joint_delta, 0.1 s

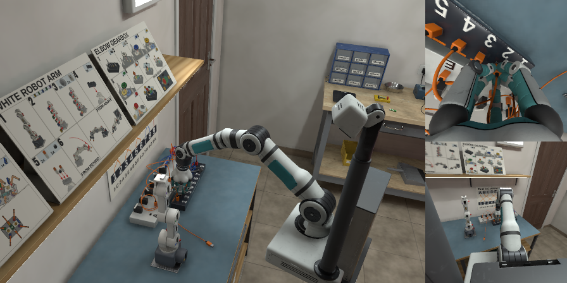R joints 1 52 73 2 51 -91, 739 2 70, 8 3 -100, 1 100 3, 7, tips 0 -13 146, 13 -3 147, 6 11 147, -6 8 146, -9 -3 146. Torso joints 622. Base. Camera -153 1164 1289, 44 -72 -53, -84 -55 5

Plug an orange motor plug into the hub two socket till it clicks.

R500500501500499500522t500527480i463511467m477467465r521472469l536511466 B500500500
